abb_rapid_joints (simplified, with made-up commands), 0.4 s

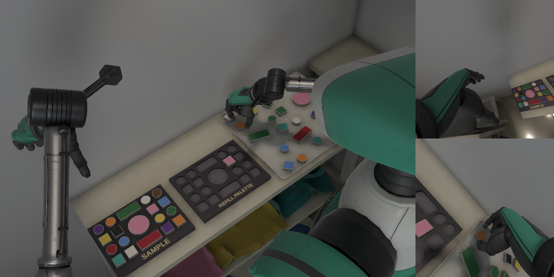R joints 33 48 -43 90 35 -51 30, 554 -272 48, 1 -1 -100, 100 8 1, 20, tips 15 22 124, 15 72 125, 7 43 74, -10 40 66, -22 39 60. L joints 94 61 -56 107 74 -96 40, 499 261 469, 0 0 -100, -100 0 0, 96, tips 15 12 123, 21 -106 124, 4 -106 125, -13 -107 122, -28 -104 102. Torso joints 302. Base. Camera -58 442 1096, 47 -44 -77, -74 -67 -7
T_ROB_R: MoveAbsJ [32.7,47.9,-43.1,90.4,35.5,-51.4,30.2], v10, fine, tool0;
T_ROB_R: g_MoveTo 20.2;
T_ROB_R: Set_thumb [14.8,22.2,124.3];
T_ROB_R: Set_index [14.8,71.8,125.2];
T_ROB_R: Set_middle [6.6,43.0,74.0];
T_ROB_R: Set_ring [-9.8,40.2,65.9];
T_ROB_R: Set_little [-21.6,38.7,59.6];
T_ROB_L: MoveAbsJ [94.2,60.5,-55.6,106.5,73.8,-96.0,39.7], v10, fine, tool0;
T_ROB_L: g_MoveTo 96.0;
T_ROB_L: Set_thumb [15.1,12.0,123.1];
T_ROB_L: Set_index [21.1,-105.7,124.2];
T_ROB_L: Set_middle [4.0,-106.2,125.3];
T_ROB_L: Set_ring [-12.5,-106.9,121.6];
T_ROB_L: Set_little [-28.1,-104.4,102.2];
Set_torso [301.9];
Set_base [0.0,0.0,0.0];

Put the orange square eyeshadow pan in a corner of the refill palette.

T_ROB_R: MoveAbsJ [36.2,50.3,-45.8,85.6,54.6,-44.9,3.9], v50, fine, tool0;
T_ROB_R: g_MoveTo 20.0;
T_ROB_R: Set_thumb [14.9,22.0,124.3];
T_ROB_R: Set_index [14.8,70.7,125.1];
T_ROB_R: Set_middle [6.5,43.1,74.2];
T_ROB_R: Set_ring [-9.9,40.4,65.4];
T_ROB_R: Set_little [-21.4,38.6,59.6];
Set_base [0.1,0.0,0.0];
